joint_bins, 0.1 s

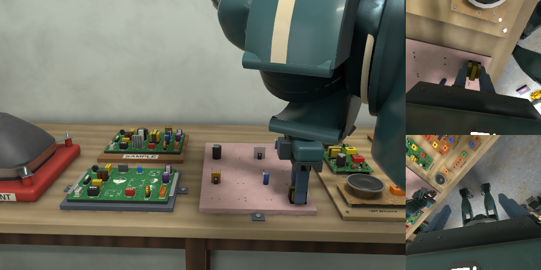R joints 131 20 -93 96 -50 97 -102, 352 -27 372, 0 0 -100, 0 -100 0, 110. L joints -49 129 13 130 82 -42 6, 315 294 18, 0 0 -100, -86 -51 0, 26. Torso joints 332. Base. Camera -282 120 372, 78 52 -36, 55 -83 0

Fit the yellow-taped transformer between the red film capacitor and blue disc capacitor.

128 128 128 128 128 128 128 255 134 126 126 130 132 125 125 53 128 128 128 128
